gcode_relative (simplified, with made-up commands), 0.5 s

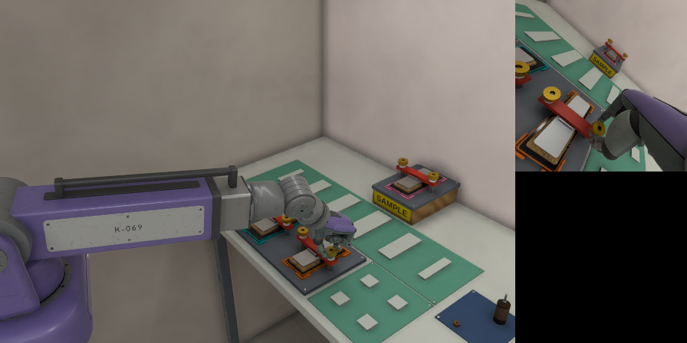R 668 23 70, -1 0 -100, 97 25 -1, 4, tips 14 30 122, 15 65 123, 7 33 70, -8 29 64, -17 31 56. Base. Camera 274 -715 766, 26 83 -50, 94 -34 -7

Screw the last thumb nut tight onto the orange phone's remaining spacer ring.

G91 G1 X4.4 Y1.1 Z0.0 A0.0 B0.0 C0.0 S9.4
M100 (thumb) -2.3 -18.4 4.3
M100 (index) -0.9 15.5 2.0
M100 (ring) 0.0 -0.4 1.5
